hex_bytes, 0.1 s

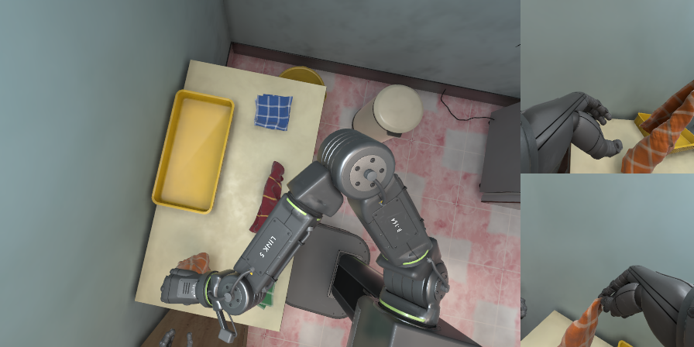R -189 644 -212, -38 88 -28, -92 -34 17, 0, tips 13 43 101, 19 47 107, 3 37 105, -11 38 102, -23 40 92. L -219 812 -376, 16 42 89, 98 0 -18, 34, tips 13 -16 104, 17 -62 105, 3 -63 105, -11 -63 102, -23 -64 92. Base. Camera 995, 0 100 8, 100 0 0

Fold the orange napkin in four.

8087F57F08238257A0FFF80080080080080080080080080080080080080080080080B7ED8257E2822804930800800800800800800800800800800800800800800800800800800
